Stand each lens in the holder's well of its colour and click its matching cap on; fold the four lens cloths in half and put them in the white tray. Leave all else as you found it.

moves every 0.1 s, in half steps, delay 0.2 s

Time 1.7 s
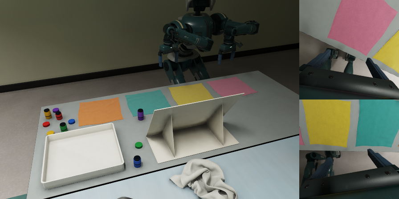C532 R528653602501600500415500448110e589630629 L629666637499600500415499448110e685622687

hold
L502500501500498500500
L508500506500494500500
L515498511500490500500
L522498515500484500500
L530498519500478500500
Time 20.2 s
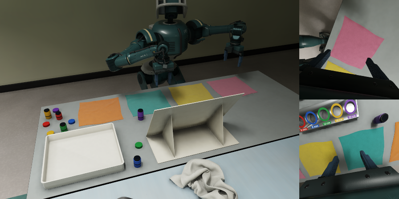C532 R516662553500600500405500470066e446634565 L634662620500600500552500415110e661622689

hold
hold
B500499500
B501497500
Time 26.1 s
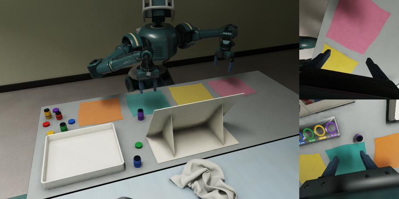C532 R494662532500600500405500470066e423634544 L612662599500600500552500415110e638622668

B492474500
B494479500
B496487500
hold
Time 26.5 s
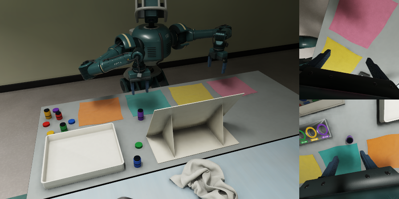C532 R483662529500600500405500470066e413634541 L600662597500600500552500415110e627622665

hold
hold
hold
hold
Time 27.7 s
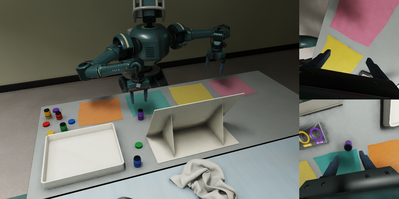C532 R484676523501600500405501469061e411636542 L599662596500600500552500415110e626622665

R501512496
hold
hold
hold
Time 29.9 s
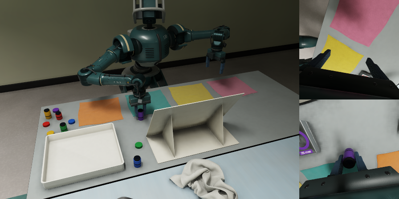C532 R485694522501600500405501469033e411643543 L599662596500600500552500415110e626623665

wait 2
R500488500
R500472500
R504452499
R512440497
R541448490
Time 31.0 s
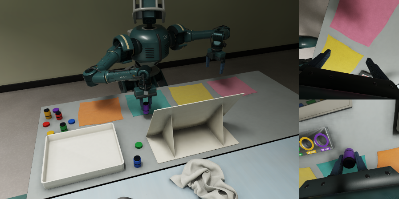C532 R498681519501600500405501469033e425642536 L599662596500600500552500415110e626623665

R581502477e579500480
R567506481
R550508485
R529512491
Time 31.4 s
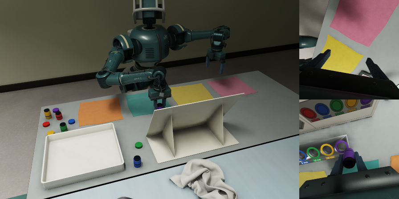C532 R515681515500600500405501469033e442642531 L599662596500600500552500415110e626624664

R511516495
R502512500
hold
R500500500
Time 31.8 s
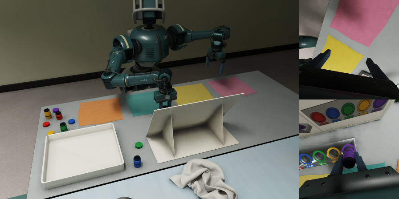C532 R519684513501600500405501469033e445643531 L599662596500600500552500415110e626623664

hold
R500502500
R500510502
R502518501
R502520500
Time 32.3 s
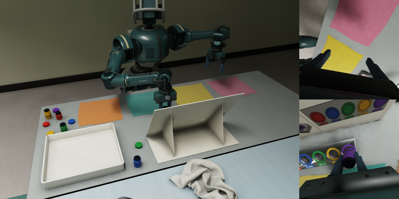C532 R519685514501600500405501469033e445643531 L599662596500600500552500415110e626623664

R502518500
R500516500
R500518500
R500518500
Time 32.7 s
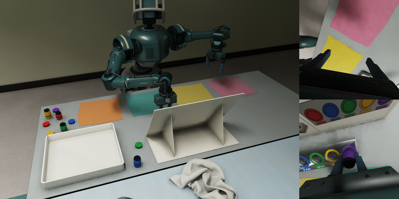C532 R519689514501600500405501469033e445645532 L599662596500600500552500415110e626623664

R500514500
R500508500
hold
hold
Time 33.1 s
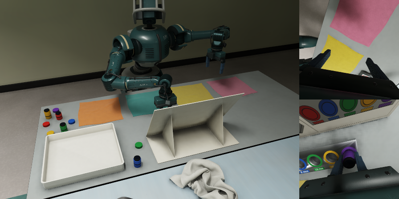C532 R519691514501600500405501469033e445646532 L599662596500600500552500415110e626623664

R500504500500500500524
R500502500
hold
hold
hold
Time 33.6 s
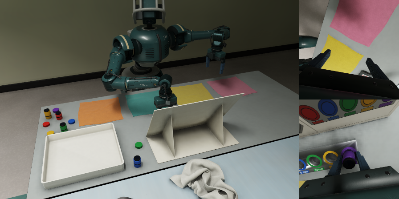C532 R519692514501600500405501469052e445646532 L599662596500600500552500415110e626624664

hold
R500486500
R500470500
R500450500
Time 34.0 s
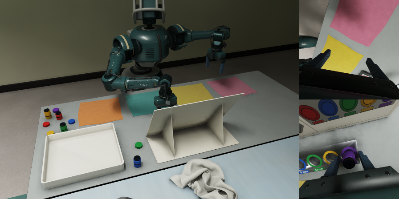C532 R519691514501600500405501469057e445646532 L599662596500600500552500415110e626623664

R496438501
R482430501
R457434503e463460499
R430460508e434462507
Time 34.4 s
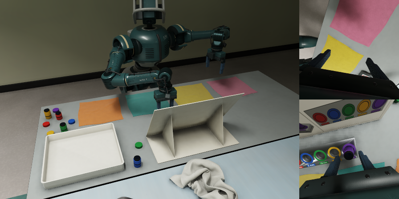C532 R517678514501600500405501469057e445641531 L599662596500600500552500415110e626623664

R407484509e407478517
R400500511502500500500e405490524
R398500512 Le500502502
R398498512
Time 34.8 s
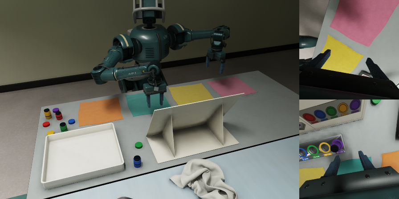C532 R500673515501600500405501469057e427636534 L599662596500600500552500415110e626624665

R397498510
R399502509
R399500509
R400500511
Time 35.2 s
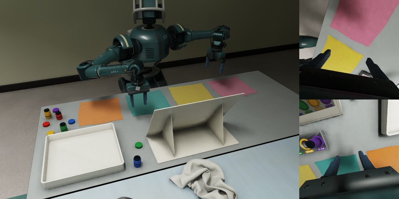C532 R478673517501600500405501469057e408633543 L599662596500600500552500415110e626623665

R398500512
R400500511
R399500509
R399500509
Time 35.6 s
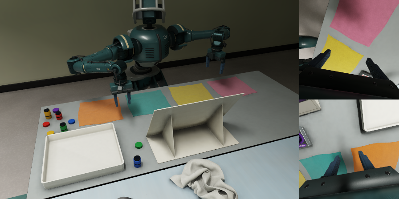C532 R457673519501600500405501469057e392630558 L599662596500600500552500415110e626623665

R400502511
R400502511
R398504512500498502500
R402504511500496502500
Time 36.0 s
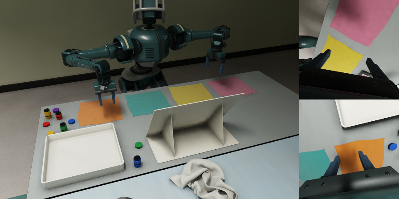C532 R435674520501600500405501469057e381625574 L599662596500600500552500415110e626623665

R400506511500492500500
R399506509500490500500
R398506512500490500500
R398508512500492500500
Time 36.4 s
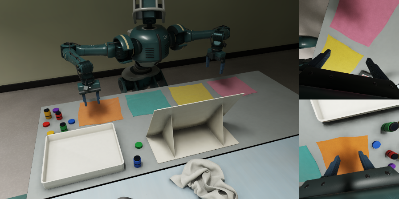C532 R414675522501600500407501464057e377620589 L599662596500600500552500415110e626623665

R396508512499492502500
R398510512499490502500
R400510511500490500500e497502528
R400510511500490500500
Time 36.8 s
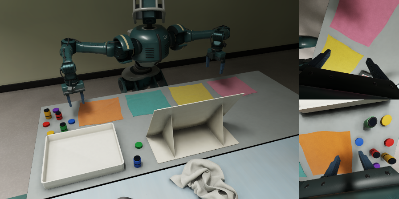C532 R392677524501600500409501458057e375618598 L599662596500600500552500415110e626623665

R402508511500490502500
R400508511499490502500
R404510510498492500500
R414508510500492500500
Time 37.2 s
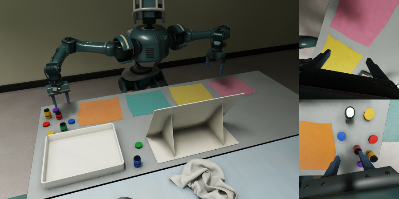C532 R371679526501600500413501451057e375618602 L599662596500600500552500415110e626623665

R426506509500492502500
R440506507500494502500
R452506504499496502500
R469504502
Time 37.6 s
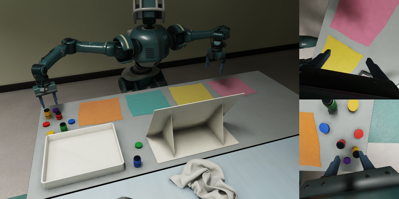C532 R355681527501600500415501447057e375619600 L599662596500600500552500415110e626623665

R484502502
R494500501
hold
hold
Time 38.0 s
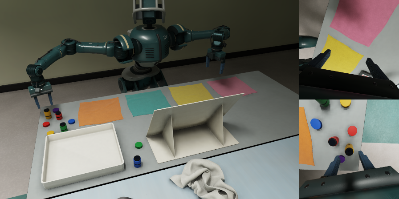C532 R350681528501600499416500446057e375620600 L599662596500600500552500415110e626623665

R500510500500498500503
R500524500502498500496
R500538498
R501546498500500500490
R500544500
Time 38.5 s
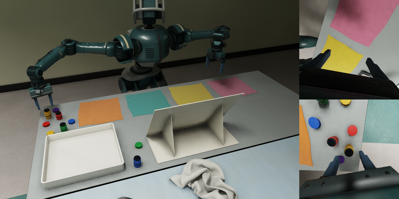C532 R350686527501600500416501445060e375621599 L599662596500600500552500415110e626623665

R500540500
R500532500
R502522500
R500510500
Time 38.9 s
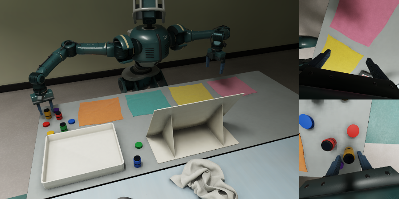C532 R351694527501600500416501445050e375623597 L599662596500600500552500415110e626623665

hold
hold
hold
R500500500500500500460
R500500500500500500460
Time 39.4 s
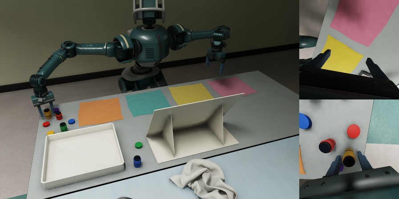C532 R351695527501600500416501445050e375623597 L599662596500600500552500415110e626623665

R500500500500500500460
R500500500500500500461
hold
hold
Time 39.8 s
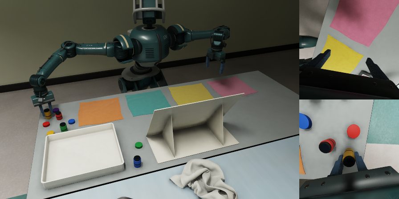C532 R351695527501600500416501445034e375623597 L599662596500600500552500415110e626623665

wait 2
R500486500
R500468500
R500446500
R504430499
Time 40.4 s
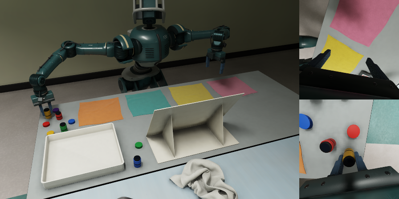C532 R351693527501600500416500445033e375622598 L599662596500600500552500415110e626623665

R516420498e501486512
R536422497e500490515
R567446495e500488516
R592474495
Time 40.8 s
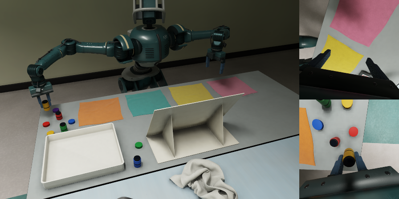C532 R354677527501600500416500445033e375619600 L599662596500600500552500415110e626623665

R602492495
R606496494
R608498493
R608498493
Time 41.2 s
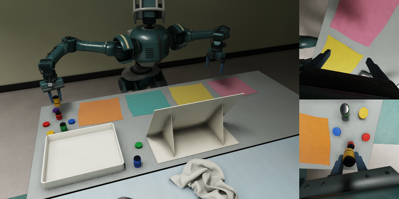C532 R374673527500600500416500445033e375617603 L599662596500600500552500415110e626623665

R606496494
R606496494e501508473
R606498494e502510467
R608496493e504512458
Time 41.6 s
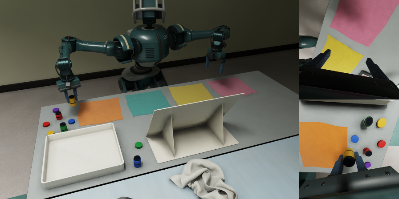C532 R397672526500600500416500445033e375617599 L599662596500600500552500415110e626623665

R606496494e508510449
R608496493e511514439
R608498493e514522433
R604498494
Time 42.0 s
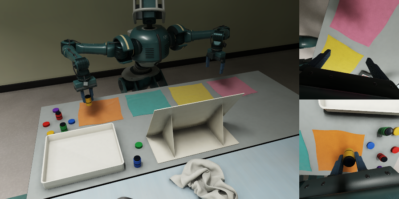C532 R419671525500600500416500445033e377620588 L599662596500600500552500415110e626623665

R603498492
R605498492500502500500
R605498492500504500500
R605498492500508498500
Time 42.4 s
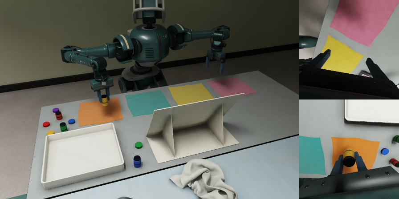C532 R441671524500600500416500446033e383625572 L599662596500600500552500415110e626623665

R603500492500508498500
R603500490500508500500
R607500489500508500500
R607498491500510498500
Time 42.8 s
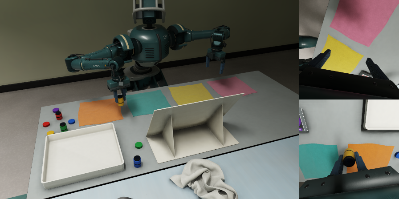C532 R464671523500600500413500451033e396632553 L599662596500600500552500415110e626623665

R605498492500510498500
R603500490500508500500
R605502490500508500500e594504449
R603502490500508500500e589488459
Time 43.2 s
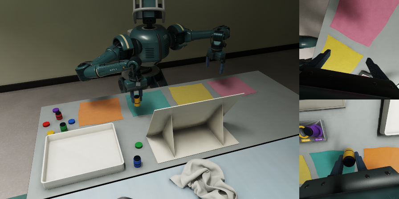C532 R486670521501600500410501457033e415637539 L599662596500600500552500415110e626623665

R603498490500508498500e592488466
R605498490500508498500e596496473
R605502490500508498500e594484478
R603502490500508498500e593476485
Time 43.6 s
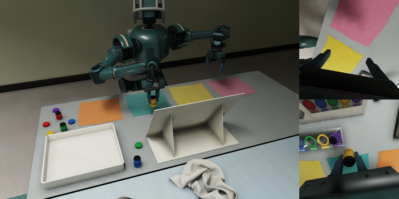C532 R508670520501600501407501462033e436636532 L599662596500600500552500415110e626622665

R593502491498508499500e589486492
R582506491500508498500e580494498
R556526494e554506501
R530542496500502500500
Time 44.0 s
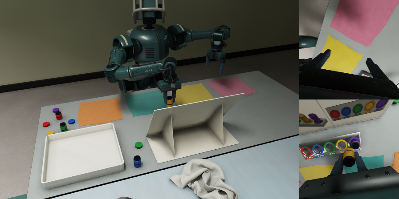C532 R528671518501600500405501468033e455632530 L599662596500600500552500415110e626623665

R512552497
R504548499
R499542502
R498528500
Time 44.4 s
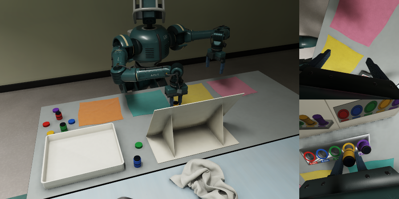C532 R533681518501600501405501469033e458637530 L599662596500600500552500415110e626623665

R500512500
hold
hold
hold
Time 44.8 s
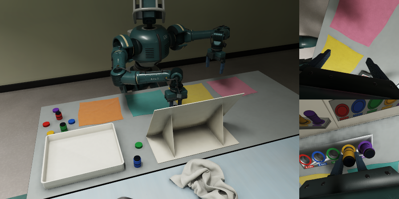C532 R533684518501600501405501469033e458638531 L599662596500600500552500415110e626623665

R500508500
R500516500498500499500
R500520500
R500518500
R500518500
R500516500
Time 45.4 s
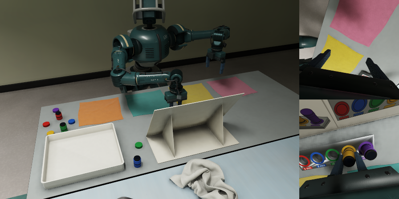C532 R533688518501600499405501469033e457640531 L599662596500600500552500415110e626623665

R500514500
R500514500
hold
R500504500
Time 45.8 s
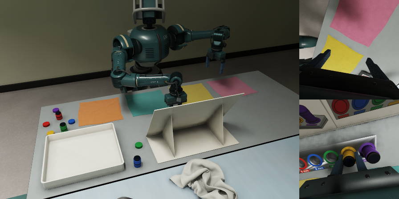C532 R533691518501600500405501469033e457642531 L599662596500600500552500415110e626623665

hold
hold
R500504500500500500514
R500502500500500500510
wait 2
